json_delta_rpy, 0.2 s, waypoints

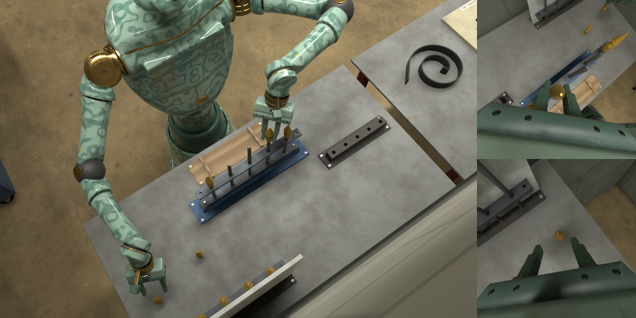R 615 -471 80, 45 -19 -87, -38 -92 0, 56. L 459 73 282, 32 -38 -87, -77 -64 0, 23. Base. Camera 868 -253 1394, -33 17 -93, 55 83 -4

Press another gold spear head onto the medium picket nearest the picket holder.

{"right": {"position": {"x": 0.0, "y": 0.3, "z": 0.3}, "rotation": {"roll": -0.1, "pitch": -0.1, "yaw": 0.1}}, "left": {"position": {"x": -0.2, "y": 0.2, "z": 0.3}, "grip": 0.00}}
